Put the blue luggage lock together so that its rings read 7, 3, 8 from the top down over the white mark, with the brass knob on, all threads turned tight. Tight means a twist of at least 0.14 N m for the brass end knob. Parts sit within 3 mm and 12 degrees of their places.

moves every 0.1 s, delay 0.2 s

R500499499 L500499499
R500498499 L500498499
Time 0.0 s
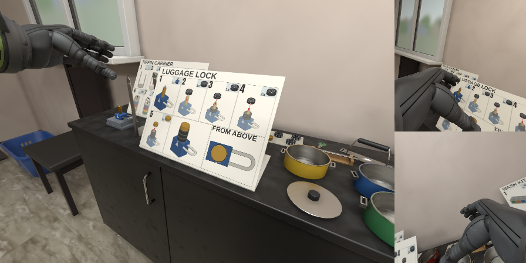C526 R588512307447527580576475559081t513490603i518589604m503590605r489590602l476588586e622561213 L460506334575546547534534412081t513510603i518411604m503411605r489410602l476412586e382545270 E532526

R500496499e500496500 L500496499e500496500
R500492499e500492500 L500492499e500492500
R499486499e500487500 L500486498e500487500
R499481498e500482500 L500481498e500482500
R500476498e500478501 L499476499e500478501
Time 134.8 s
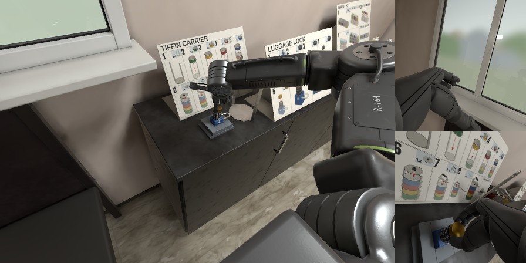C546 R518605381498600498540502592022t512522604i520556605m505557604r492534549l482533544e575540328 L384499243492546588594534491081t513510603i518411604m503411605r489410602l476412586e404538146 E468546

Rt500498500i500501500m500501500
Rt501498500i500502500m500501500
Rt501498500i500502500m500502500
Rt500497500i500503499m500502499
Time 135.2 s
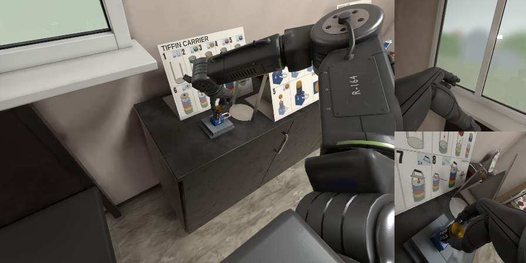C546 R518605381500600500571500571026t511520604i520558606m505558605r492534550l482533544e563530331 L384499243492546588594534491081t513510603i518411604m503411605r489410602l476412586e405538146 E468546

Rt500498500i500502500
R501500499500499500500m500501500r500500501l500500501
R501500500500483500500i500501500r500500503l500500503e511496495
R501500499500460500500m500501501l500499503e535506489
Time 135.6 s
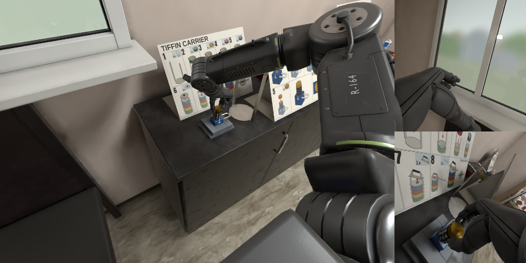C546 R518605381500600500571500570031t512517604i520561605m505560604r492534550l482533544e562530331 L384499243492546588594534491081t513510603i518411604m503411605r489410602l476412586e404538146 E468546

R500500499500440500500r500500503e558527483
R500500498500430501500l501499502e570547477
R502499499500426501500r500500502e566554473
R504498500501425501500l500500501
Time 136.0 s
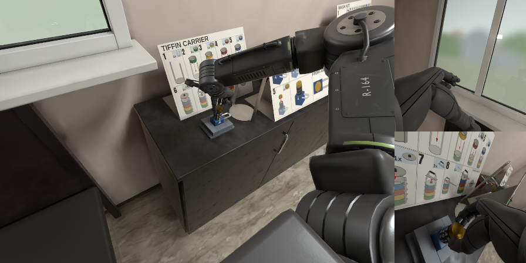C546 R518605381500600499544501590033t512517604i520562605m505562605r492534553l482532547e571532328 L384499243492546588594534491081t513510603i518411604m503411605r489410602l476412586e405538146 E468546

R504497501502427501500
R503497501503429501500l500501501
R502497501502432502500
R502497502502433502500
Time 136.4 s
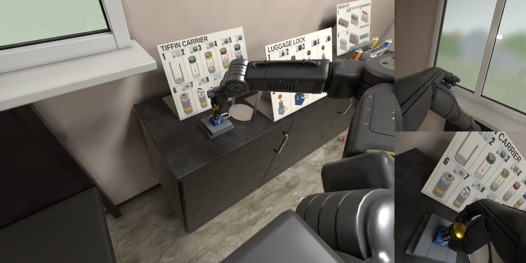C546 R518605380501600497463503593033t512517604i520562605m505562605r492534555l482532549e588546320 L384499243492546588594534491081t513510603i518411604m503411605r489410602l476412586e404538146 E468546

R500497502501439503500t501503500i500497500m500496500l500500501
R499497501501457503500t501505500i500496500m500495500
Ri500495500m500499500
Rt500504500i500495500
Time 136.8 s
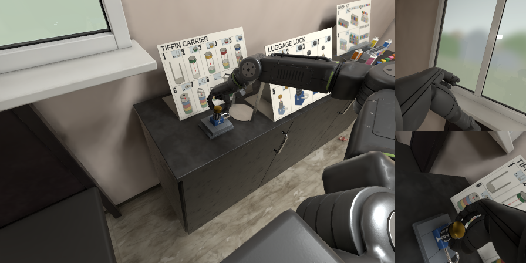C546 R519605381502600499410503543032t512517604i520561605m505561606r492534555l482533550e589548320 L384499243492546588594534491081t513510603i518411604m503411605r489410602l476412586e404538146 E468546

R500499499501504501500t500499500i500495500
R501500499500525500500t500504499i500498499m500496499
R501500499500545500500t501512497i499496498m500493498r500500498l500500498
R501499499500559500500t502519495i499493498m500490497l501500498
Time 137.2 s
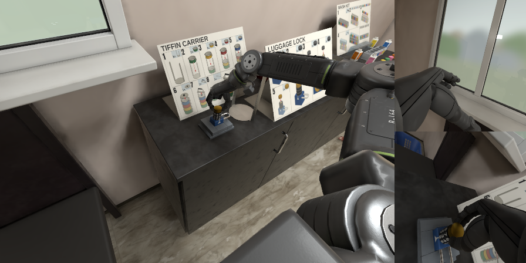C546 R518605381500600500403500525027t513519605i520557606m505560606r492534555l482533550e587548321 L384499243492546588594534491081t513510603i518411604m503411605r489410602l476412586e404538146 E468546

R499498499501564501500t502517495r500500497l501500498
R499498499501568501500t502515496i498491498l501500498
R499498500502571501500m500490497r500500498
R499498500502574500500r500500498l500500498
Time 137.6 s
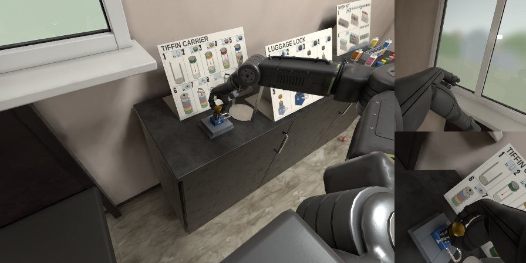C546 R519605381502600498431502573023t513523604i521557605m505558605r492534553l483533548e591548318 L384499243492546588594534491081t513510603i518411604m503411605r489410602l476412586e404538146 E468546

R500498500502576500500m500491497r500500498l500500498e456484528
R499499499502574500500e444468529
R499499499501571499500r500500498l500501498e429449526
R501498499501559498500t501509498i500495499m500495499r500500499l500500499e432445517
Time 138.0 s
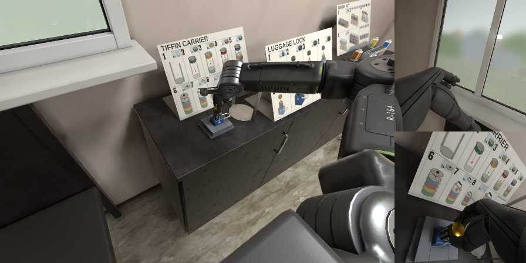C546 R518605381499600498505502600022t513522604i520557605m505557605r492534550l482533546e584546324 L384499243492546588594534491081t513510603i518411604m503411605r489410602l476412586e404538146 E468546

R502497500501539498500t501500500i500499500m500499500r500500501l500500501
R502497499501520498500t501499500i500501500m500501500
R502497499t501499500i499502500
Rt501498500i500503500m500501500
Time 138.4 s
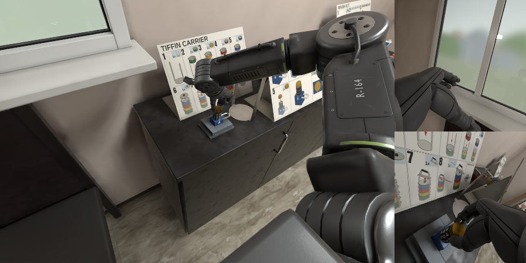C546 R518605381499600500566501575024t512522604i520557605m505558605r492533549l482533545e564531330 L384499243492546588594534491081t513510603i518411604m503411605r489410602l476412586e404538146 E468546

Rt500498500i500503500m500502500
Rt500498500
hold
R500500499500497500500r500500501l500500501
